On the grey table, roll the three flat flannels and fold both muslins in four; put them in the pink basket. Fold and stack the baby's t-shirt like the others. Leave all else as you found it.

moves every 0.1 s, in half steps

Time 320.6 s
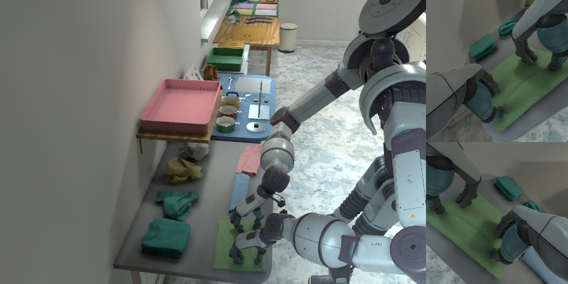C534 R535782515506600500401506490042t521527653i530589654m506590654e586725632 L532782476506600500597494476042t521473652i530411654m506411654e622674392

R504500500t501486500i500513500m500514501 L504502500t500514500i500486500m500486500
R504500500i500509500 L502500500t500510500i500490500m500491500
R502496500 L502496500i500495500
R500490500t500507500i500499501m499500500 L500490500t500494500i500501500m500499500
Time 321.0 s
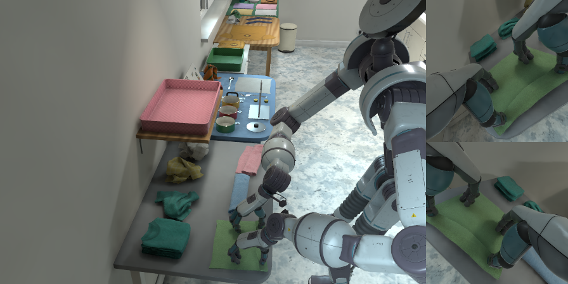C534 R536781515506600500401506490068t522513653i530602654m506602655e586725632 L533781476506600500597494476069t521487652i530397654m506398654e623673391

R498484500t500513500i500494501m500496500 L500484500t501487500i500506500m500503500
R500482500t500514499i500492500m500495499 L500480500t501486500i500508500m500505500
R500480500 L500480500t500491500
R500482500t499495500i500499500m500498500 L500482500t499504501i500500501m499500501
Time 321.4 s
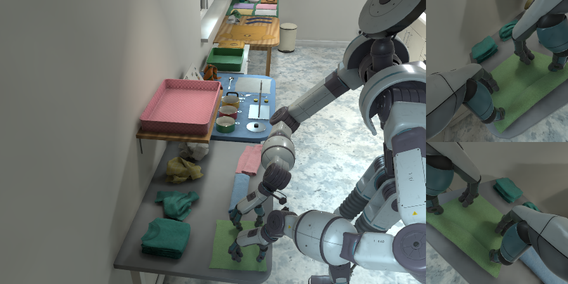C534 R536778516506600500401506490048t522528652i530595654m506598654e585724632 L533778476506600500597494476049t522473653i530405654m506402654e622671390

R500488500 Lt499507501i500499501m499502501
L500496500i500499500
Rm500499500 Lm500502500
hold
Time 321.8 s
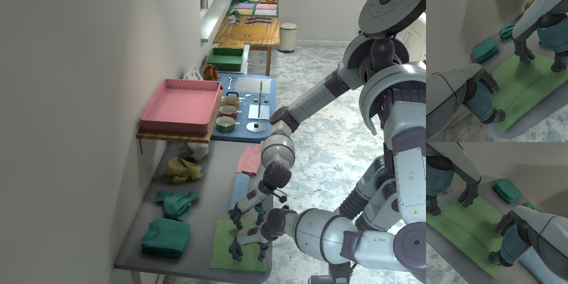C534 R536776516506600500401506490055t521520653i530596655m506596654e585724632 L533776476506600500597494476056t521480653i530404655m505404655e622670390

hold
hold
hold
R500498498
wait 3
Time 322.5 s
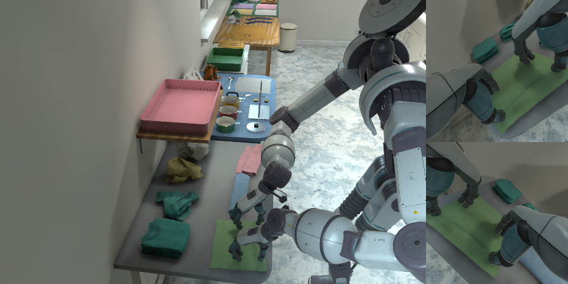C534 R536776515506600500401506490055t521520653i530596655m506596654e585724632 L533776476506600500597494476056t521480654i530404655m505404655e622670390

R508500499500500502500t500501500i500498500m500499500 L508500499500500502500t500498500i500502500m500502500
R516500499500500506500t500505500i500495500m500495500e502502506 L516498499500500504500t500494500i500505500m500506500
R522500498500500506500t500508500i500492500m500492500 L522498498500500506500t500491500i500508500m500509500
R522496498500500506500t500510500i500490500m500490500 L522498498500500506500t500489500i500510500m500510500
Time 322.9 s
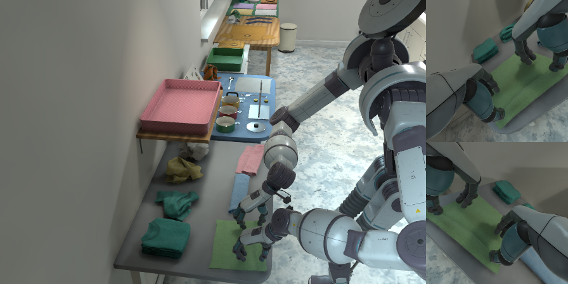C534 R539776515503600500401503490043t521526653i530589655m506590654e585725632 L536776476503600500597497476042t521473654i530410655m505411655e624668389

R522498498500500506500t500510500i500490500m500490500 L520498499500500506500t500489500i500511500m500510500
R520500499500500506500t500509500i500489500m500489500 L520498499500500506500t500489500i500511500m500511500
R520500499500500506500t500509500i500495500m500494500 L520500499500500506500t500496500i500505500m500506500
R520498499500500506500t500502500i500495500m500495500 L520500499500500506500t500496500i500505500m500505500
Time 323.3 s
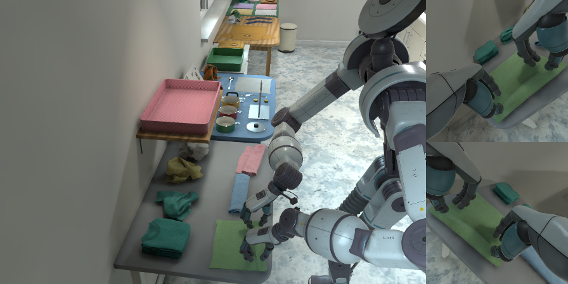C534 R543776515499600500401499490021t521537653i530579655m506579654e587726633 L540776476499600500597501476020t521463654i530421655m506422655e625664388

R522498498500500506500t500502500i500497500m500496500 L522500498500500506500t500498499i500502499m500501499
R522498498500500506500t500499500i500499500m500501500 L522498498500500506500t501494498i500504499m500503499
R520498499500500506500t500504499i500498499m500500499e502502502 L520498499500500506500t500499500i501500500m500501500
R520500499500500506500t500501500i500499500m500499500 L520498499500500506500t500497500i500502500m500501500
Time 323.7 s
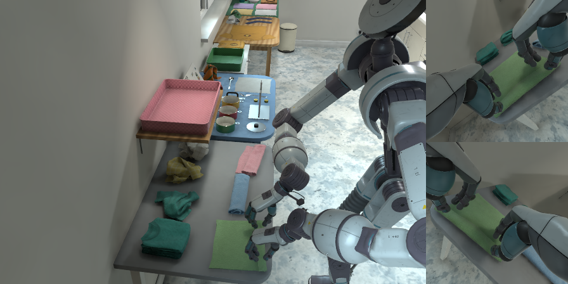C534 R547775515494600500401494490017t521539653i530575654m506577654e589727633 L544775475494600500597506476014t522459653i530424654m506425654e627661387

R514502499500500506500i500501500m500501500 L516502501500500506500t500495499i500503499m500502499
R512508499500500506500t500502500i500499500m500500501 L512506501500500506500t500501500i500500501m501500500
R508508499502500506500t501506499i500495499m500498500 L510508499500500506500i500499501m500500501
R510508499502500506500t501507498m500497499 L508508499500500506500m500499501
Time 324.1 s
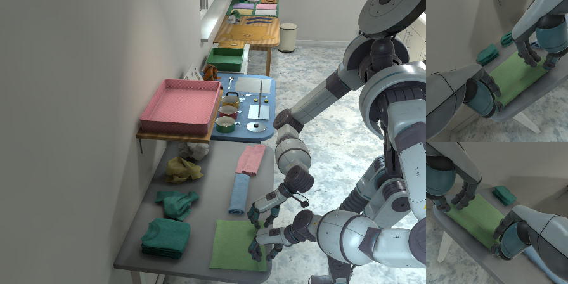C534 R549776514490599501401490490011t522542652i530573654m506576654e590728633 L547776475490599501597510476013t522459653i530425655m506425655e628661387

R510506497501500508500t500499501i500501501m500499500 L508508499500500506500
R510508499t499497501 L508508499500500506500
R504510500500500504500 L506510500500500506500
R500514500500500504500i500501500 L502514500
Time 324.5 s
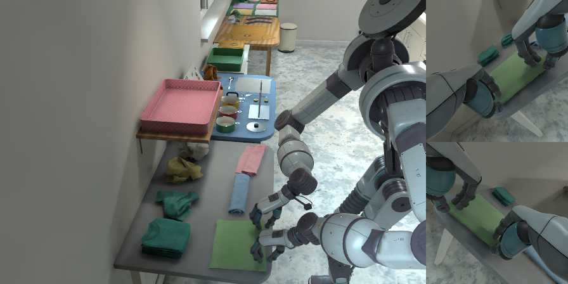C534 R550778514486599501401486490014t521541653i530575655m506576655e591729633 L548778476486599501596514476014t522459653i530425655m506425655e630662387

R500516500 L500516500
R500516500 L500516498500500502500
R500516500500500502500 L500516500
R500514500e498498500 L500514500
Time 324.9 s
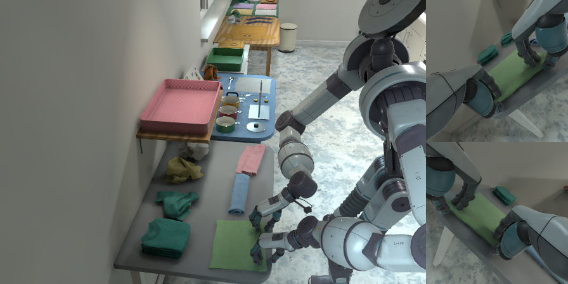C534 R550781514485599501402485490014t521541653i530575655m506576655e592730633 L548781475485599501596515476014t522459653i530425655m506425655e631665387

R502510500 L500508500
hold
R500502500
hold
Rt500501501i500498500m500498500 Lt500499501i500502500m500502500
Rt500504500i500494500m500495500 Lt500496501i500506500m500505500
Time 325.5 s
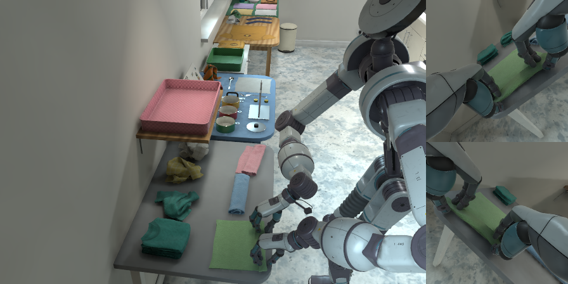C534 R550782514484599501402485490013t521541653i530575655m506575655e592730633 L548782475485599501596515476014t522459653i530425655m506425655e632666388

Rt500505500m500495500 Lt500495500m500505500
Rt500506500i500493500m500495500 Lt500493500i500506500m500506500
Ri500493500m500494500 Lt500494500i500506500m500506500
Rt500505500i500493500m500494500 Lt500494499i500507499m500506499
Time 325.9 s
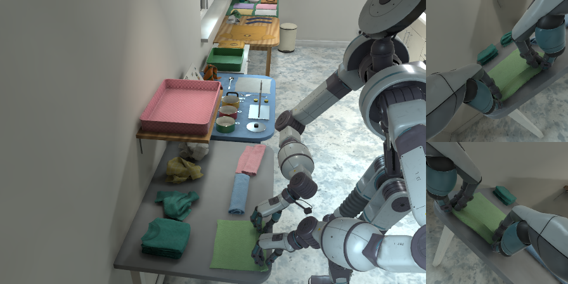C534 R550782514484599501402485490002t522546654i530568656m506569655e592730633 L547782475485599501596515476002t522453654i530431656m506431655e632666388

Rt500506499i500492498m500494499 Lt500493499i500508499m500507499
Rt499507499m500493499 Lt500496499i500504499m500506499
Rt500504499m500498499 Lt500495499i500506498m500502499
Rt500509497i500495498m500497498 Lt500490497i499508497m500503498
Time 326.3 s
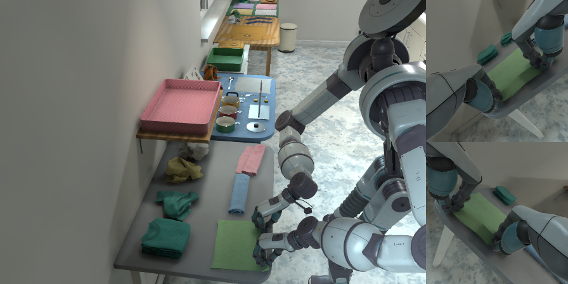C534 R550782514484599501402484490000t521546655i530561654m505565655e592730633 L548782475485599501596515476000t522454655i530436655m506436655e632666388

Rt501513496i500494498m501496498 Lt501485496i499509497m501504498
hold
R500502502
Rm500496498
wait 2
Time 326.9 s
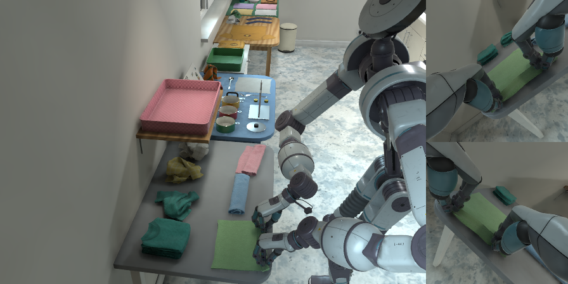C534 R550782514484599501402485490000t521548654i530560654m506564655e592730633 L548782476485599501596515476000t521454655i530437655m506437654e632666388

R494496502499500486500 L496496498499500486500
R490488503498500472500 L492490499498500474500
R486482503498500466500 L486484499498500466500
R486484501498500466500e480484497 L486484501498500464500
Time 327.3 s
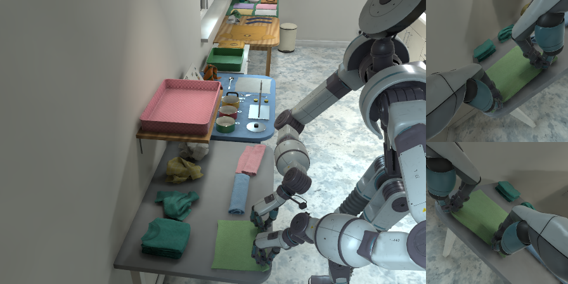C534 R550780514499600500401499490000t521548654i530560654m506564655e591729633 L547780475499600500597501476000t521454655i530437655m506437654e627664388

R484484501498500466500 L484484499498500466500
R482486501498500466500 L482488499498500466500
R482490501498500466500 L480490501498500466500
R480492501498500470500 L480490503498500468500
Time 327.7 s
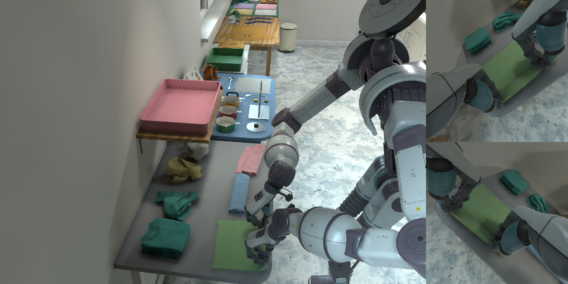C534 R548777515522597499403522490000t521548654i530560654m506564655e587726632 L545778475522597498595478476000t521454655i530437655m506437654e622666389

R486494501499500480500 L486494503499500480500
R494498500
hold
hold
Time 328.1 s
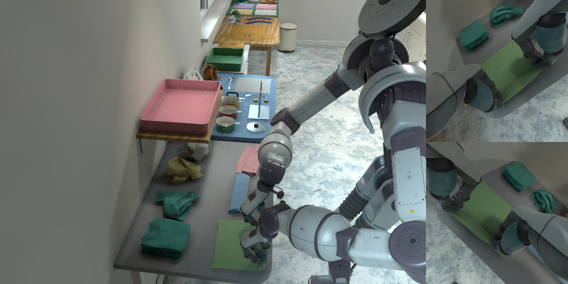C534 R546777515531595498405531489000t521548654i530560654m506564655e586726630 L543777476531595498592470476000t521454655i530437655m506437654e620669391

hold
hold
R488502501499500488500 L488500499499500488500
R476500502498500476500 L478500500498500476500
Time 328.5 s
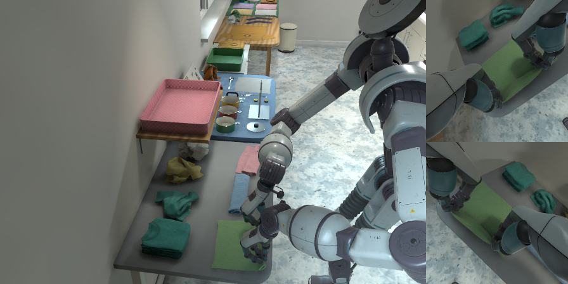C534 R546777515533594498406533489000t521548654i530560654m506564654e585725630 L543777476533594498592467477000t521454655i530437655m506437654e619670391

R468498502498500470500e479484485 L470500502498500470500e460544527
R470500502498500470500e479484483 L470502502498500470500
R472502502498500474500 L470502502498500474500
R472504502496500478500 L472504504498500478500
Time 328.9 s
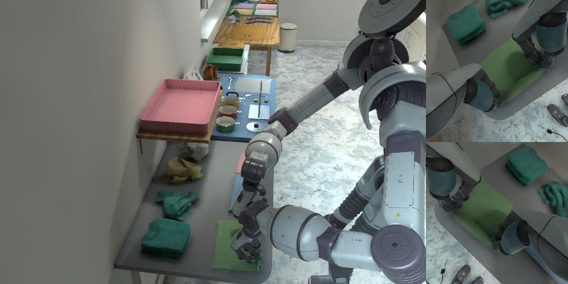C534 R540776515552586497415551489000t521548654i530560654m506563654e582723626 L538777476551586497583450477000t521452654i530440654m506437655e611679396

R472504502497500482500 L472504502499500480500
R472504502499500482500 L472504502499500480500
R474506502499500484500 L474506502497500484500
R476504502499500488500 L476506502497500488500
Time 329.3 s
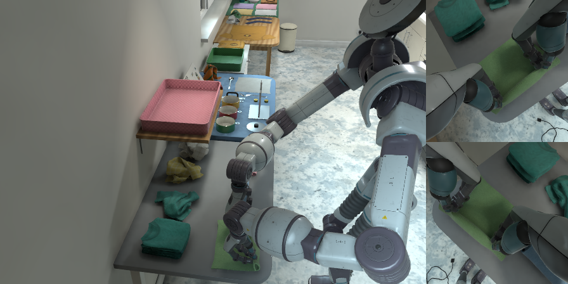C534 R535777515562578496422561488000t521548654i530560654m506563654e579721622 L533777476562578496576439477000t521452654i530439654m506437654e604687402

R478504502499500490500 L476504502499500490500
R480504503499500492500 L478504502499500492500
R486502503
L496502500498502498500
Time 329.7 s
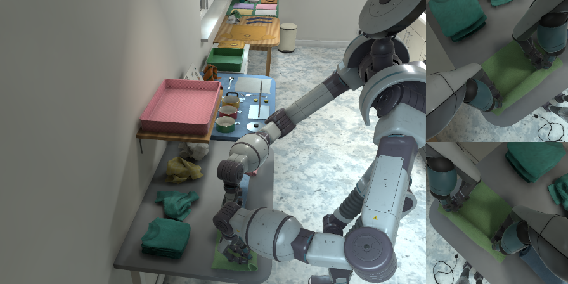C534 R532778516567574496426566488000t521548654i530560654m506563654e577720619 L529778477566575496572434478000t521452654i530439654m506437654e600690406

hold
hold
hold
hold
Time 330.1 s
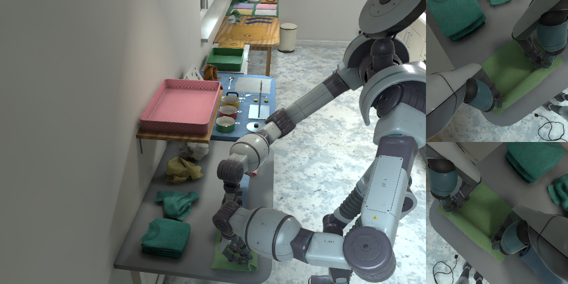C534 R532777516566575496426566488000t521548654i530560654m506563654e577720619 L529778477567574495572434478000t521452654i530439654m506437654e600690407

R496502500501500508500 L498500500501500508500
R496500500501500516500 L496500500501500518500
R496500500502500522500 L496498500502500522500
R496500500502500524500 L496498500504500522500
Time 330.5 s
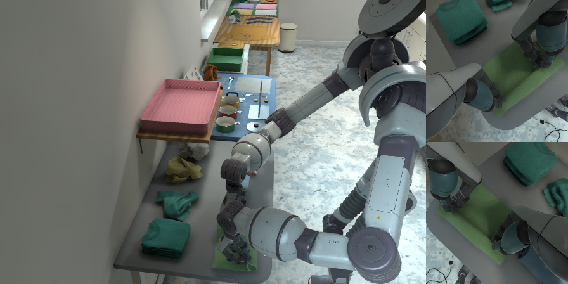C534 R530778516559580496420559488000t521548654i530560654m506563654e578720621 L528778477559580495578441477000t521452654i530439654m506437654e603688404

R496502500502500522500 L496500500504500522500
R498500500502500522500e501500520 L498502498502500524500
R500500500502500522500 L500502500502500524500
R500502502501500520500 L500502500501500520500
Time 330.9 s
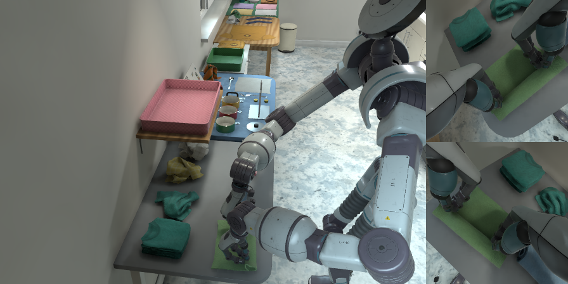C534 R529778516546589497412545489000t521548654i530560654m506564654e579720625 L527779477546589496586455476000t521452654i530439654m506437655e608685400

R500502500501500514500 L500500500501500514500
hold
hold
R498500500
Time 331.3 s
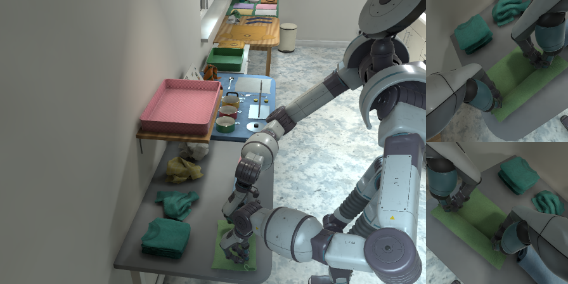C534 R529779516540592497409540489000t521548654i530560654m506564655e579721626 L527779477540591497589460476000t521452654i530439654m506437655e610684399

hold
hold
Rt501510497i499496499m500498499 Lt501489497i500504499m500502499
Rt501503498i500504500m500504499 Lt501497498i500494502m499496500
Rt501495499i500512501m500510500 Lt501505499i500489501m500490500
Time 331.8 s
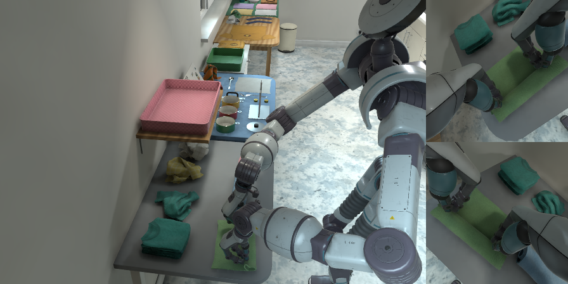C534 R529779516540591497409540489000t520548654i530561654m506565654e579721626 L526779477540591497589460476000t521451654i530437655m506435655e610684399

Rt501493499i500514501m500511500 Lt500508499i500488500m500489500
Rt501493500 Lt500508500
Ri500506499 Li500495499
hold
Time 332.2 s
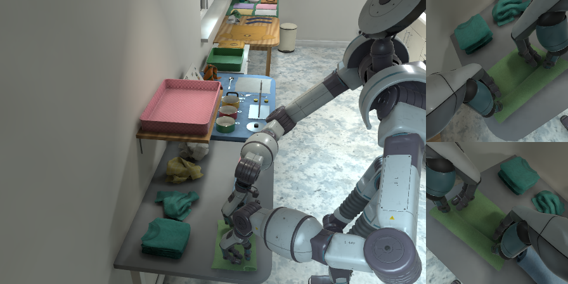C534 R529779516540591497409540489013t521541653i530574655m506575654e579721626 L526779477540591497589460476013t521459653i530425655m506425655e610684399

hold
hold
hold
R498500500501500508500 L498500500501500508500
R498498500501500514500 L496498500501500514500
